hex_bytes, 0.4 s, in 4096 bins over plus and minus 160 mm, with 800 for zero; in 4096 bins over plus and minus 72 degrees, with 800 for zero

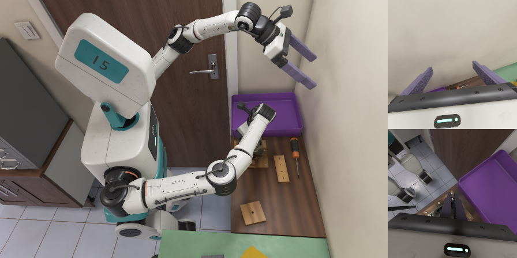R 79 878 698, -30 88 37, 78 0 63, 8. L 292 503 629, 73 65 -23, -31 0 -95, 128. Base. Camera 970, -11 75 65, 99 15 0

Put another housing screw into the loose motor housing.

7E28008358037F1802FFF800800800800800800000800800800
